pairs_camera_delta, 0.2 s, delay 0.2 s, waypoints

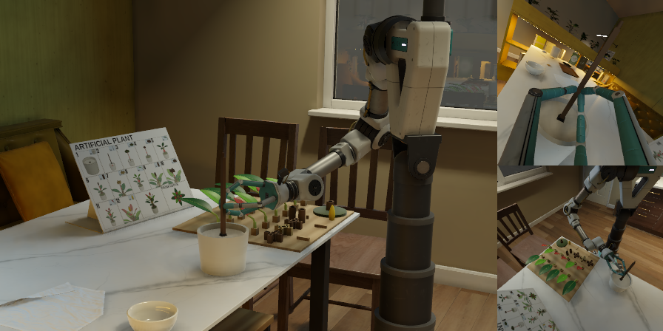R -65 104 1904, -81 14 -57, -59 -18 78, 5, tips 0 -13 199, 4 5 199, -5 5 198. Base. Camera 698, 1 -98 -22

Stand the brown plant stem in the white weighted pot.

position x=+0 y=+7 z=+1 rotation rx=-0.2 ry=+0.1 rz=-0.4 grip=-5 thumb thumb_x=+0 thumb_y=+11 thumb_z=-4 index index_x=-10 index_y=-9 index_z=-6 middle middle_x=+11 middle_y=-8 middle_z=-5 | base forward=+0 left=+1 turn_left=+0.0
